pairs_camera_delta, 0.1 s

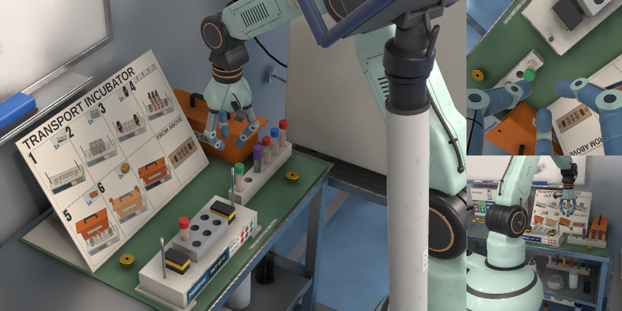R -10 -35 1564, 1 80 60, -97 -14 20, 30, tips 0 -23 147, 20 11 147, -20 11 146. Base. Camera 1884, 0 -80 -60

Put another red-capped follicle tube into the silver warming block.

position x=+30 y=-24 z=+36 rotation rx=+0.5 ry=+4.8 rz=+3.6 thumb thumb_x=+0 thumb_y=+0 thumb_z=+0 index index_x=+0 index_y=+0 index_z=+0 middle middle_x=+0 middle_y=+0 middle_z=+0 | base forward=+0 left=+0 turn_left=+0.0
